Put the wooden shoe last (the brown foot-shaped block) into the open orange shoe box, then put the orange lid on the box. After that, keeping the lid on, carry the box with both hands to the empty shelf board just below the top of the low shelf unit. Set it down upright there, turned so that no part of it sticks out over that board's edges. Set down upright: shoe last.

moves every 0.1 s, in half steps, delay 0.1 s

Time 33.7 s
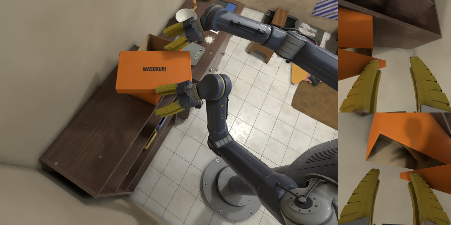C567 R498673412415552493508499400074e630659393 L492673335415553499503502400075e564719303

R498520524501488502500 L540518547502490499500e535494517
R497528512498492501500 L529526536502494499500
R497530502498494501500 L516528525502498499500
R495524494 L509524516
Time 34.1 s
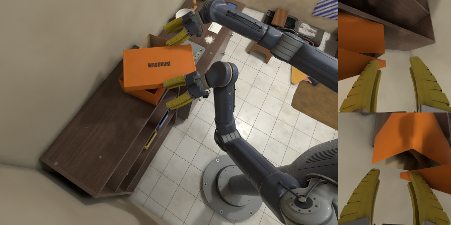C567 R499677420416551485517499401073e625659390 L500677343416553491512502401074e571718306

R494518489 L504518512
R493510488 L503510510
hold
L503502510502500499500
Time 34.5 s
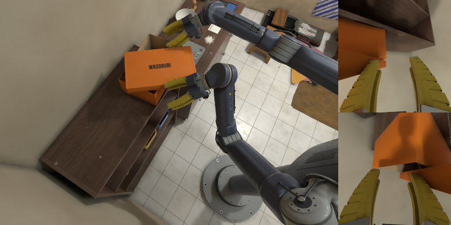C567 R499681421415551484518499402073e624660389 L501681343416553490513502401074e573720304

R495500486
hold
R494500489 L500502507
R492500503 L503502498
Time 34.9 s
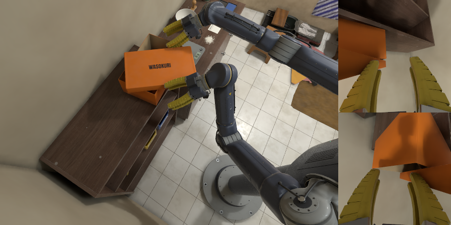C567 R499681421415551484518499402073e624660389 L501681343416553490514502401074e573720304

R493498520500500500500 L504500485500504500500
R498484534499510498500 L494488472499510498500
R508468544496520495500 L482474466498518497500
R519458536495530494500 L467466472496526495500e462492499
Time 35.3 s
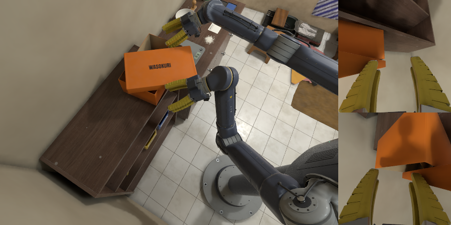C567 R498680425415551486515498401078e621657387 L501680340416553493510502400078e572721303

R528456524497534492500 L455466483495532494500e451486504
R538462511495534494500 L444468494495534494500e444478509
R544464499495534494500e572470546 L435470503495534494500
R552472489492536493500 L428472514496536495500
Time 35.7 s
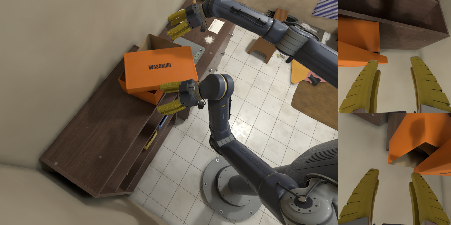C567 R504671431417555504492495400078e631653395 L492673336418557510487499401078e563718304

R557476483492534493500 L424474522496536495500
R559482476492534493500 L419480528496536495500
R560484470494534492500 L417484536496536495500e424460499
R563490464494534492500 L415486540496536495500e420460492
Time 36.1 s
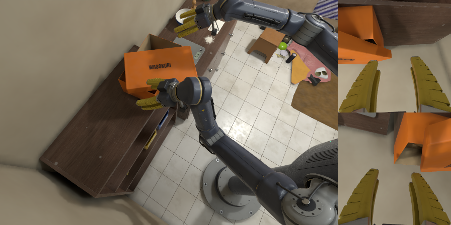C567 R516665427423559523466492406078e645647403 L475668340426561529462497408078e549711306

R563492458494534492500 L413488544496536495500e419458488
R564498452492534493500 L415494550496536495500e419456481
R562500449493534490500 L418498553496536495500e417454475
R561506448493534490500 L420502554496536495500e420452472
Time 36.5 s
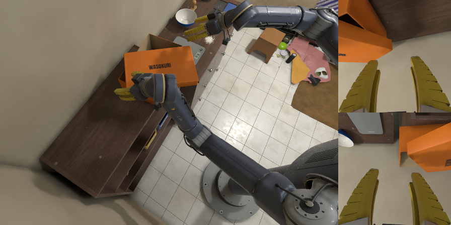C567 R530664418433563539443490418078e653642406 L457666350439565545439496421078e532701304

R557510443493534490500 L424506556498536494500e424450472
R552514442494534492500 L432512556498534494500
R544516442494534492500 L439514552496534495500
R536518451494530492500 L453516545498530497500
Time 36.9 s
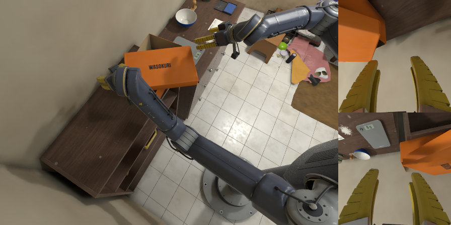C567 R542666407448568551424491435078e654636406 L441667362455569556420497440078e516690298

R526518461494524492500 L466516535498524497500
R516514471495518494500 L479514525499516498500
R509510481498512494500 L489510516502510499500
R504502492 L495506506
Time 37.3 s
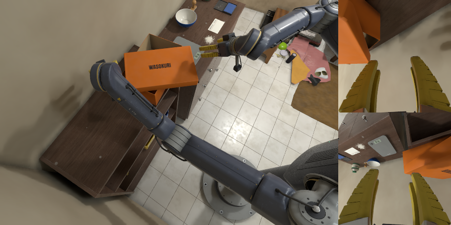C567 R548670398460572557414492450078e649631404 L433669370468572562410498456078e508680296

R500500497499502498500 L497504502500502500500
hold
hold
R504506495500504497500 L496506505499504498500
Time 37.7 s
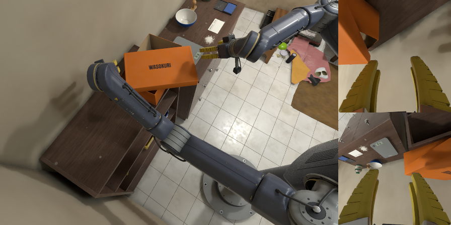C567 R549670397462572558412492452078e647629404 L432670371470571563409499458078e507680296

R506512491502510499500 L491512512499510498500
R506518491507518500500 L490518517498516497500
R505524494512522499500 L493524520495520496500
R499528488509524498500 L498528521495524496500
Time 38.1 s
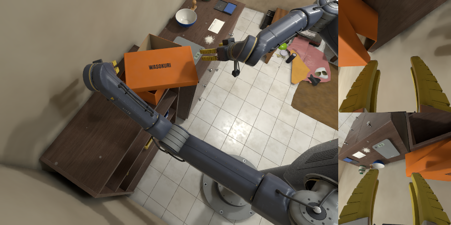C567 R550672396467571562409494459078e644628402 L431672373475573564406500465078e506677295

R494532482506526498500 L506532518496524495500
R492530479502524496500 L511530514498522497500
R489526481499520496500 L513526510498518497500
R489520486499514498500 L516520508499512498500
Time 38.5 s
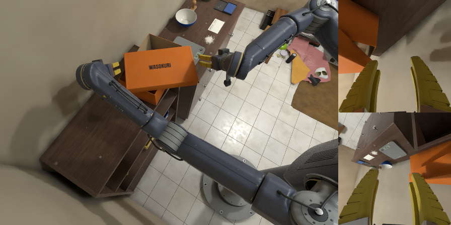C567 R549679392480568570403497475078e633624397 L431679377489575565402501481078e503671296

R487514490497510500500 L516514505499508498500
R485508494 L518508504
R482504496 L517502503500502500500
R482500496500500500500 L518502501
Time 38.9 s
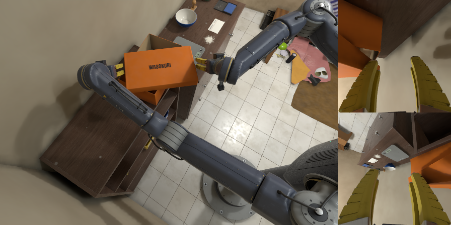C567 R546682390487569571401498484078e626624393 L435682378494576565401503488078e504672296

R483500497e488510494 L516500501
L512502503
hold
hold
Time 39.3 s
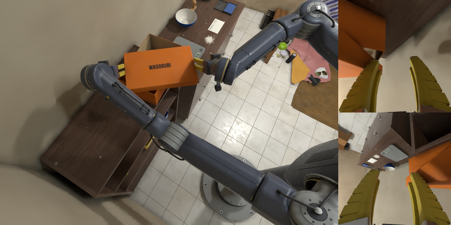C567 R544682390487569571401498484074e624625392 L437682378493576565401502488074e505674296

R492488503500498500500 L508490504499500498500
R490476510500494500500 L509480498499496498500
R482478533500484500500 L506482485500486500500
R475490553501474502500 L507494472500478500500
